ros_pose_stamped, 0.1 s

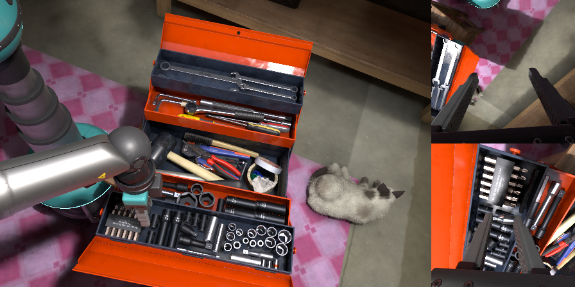R 222 -464 210, 0 -14 -99, 35 93 -13, 32. L 398 118 442, 0 0 -100, 0 100 0, 80. Camera 228 -680 897, 24 41 -88, 93 -35 9
right_pose: {position: {x: 0.2224, y: -0.4641, z: 0.2104}, orientation: {x: 0.179, y: 0.981, z: -0.067, w: 0.010}}
right_gripper: {position: 0.0321}
left_pose: {position: {x: 0.3980, y: 0.1182, z: 0.4422}, orientation: {x: 0.000, y: -1.000, z: 0.000, w: 0.000}}
left_gripper: {position: 0.0800}

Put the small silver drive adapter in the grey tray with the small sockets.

right_pose: {position: {x: 0.2224, y: -0.4640, z: 0.2086}, orientation: {x: 0.178, y: 0.982, z: -0.067, w: 0.010}}
right_gripper: {position: 0.0000}
left_pose: {position: {x: 0.3981, y: 0.1182, z: 0.4421}, orientation: {x: 0.000, y: -1.000, z: 0.000, w: 0.000}}
